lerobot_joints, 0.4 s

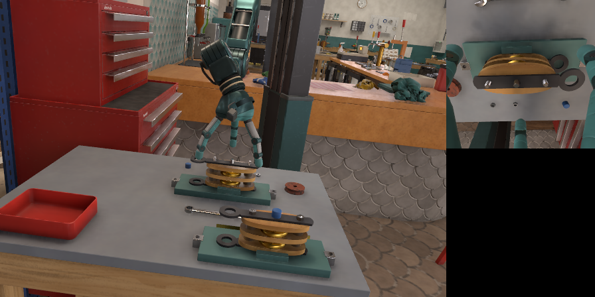R joints -62 32 74 36 -87 119, 257 474 971, 0 0 -100, 61 -79 0, 148, tips 0 -85 152, 72 42 152, -72 42 153. Torso joints 801. Base. Camera 544 1287 1277, -29 -90 -33, -96 28 10
{"j1.pos": -62.1, "j2.pos": 32.0, "j3.pos": 73.8, "j4.pos": 35.8, "j5.pos": -87.1, "j6.pos": 119.0, "grip.pos": 100, "thumb_x.pos": 0.0, "thumb_y.pos": -84.7, "thumb_z.pos": 152.3, "index_x.pos": 72.4, "index_y.pos": 41.8, "index_z.pos": 152.3, "middle_x.pos": -72.4, "middle_y.pos": 41.8, "middle_z.pos": 152.6, "t1.pos": 800.9, "forward.pos": 0.0, "left.pos": 0.0, "turn_left.pos": 0.0}

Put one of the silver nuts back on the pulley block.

{"j1.pos": -62.6, "j2.pos": 30.3, "j3.pos": 77.8, "j4.pos": 36.1, "j5.pos": -89.7, "j6.pos": 119.4, "grip.pos": 90, "thumb_x.pos": 0.0, "thumb_y.pos": -72.1, "thumb_z.pos": 152.5, "index_x.pos": 63.3, "index_y.pos": 36.7, "index_z.pos": 152.3, "middle_x.pos": -63.8, "middle_y.pos": 36.7, "middle_z.pos": 152.6, "t1.pos": 800.9, "forward.pos": 0.0, "left.pos": 0.0, "turn_left.pos": 0.0}
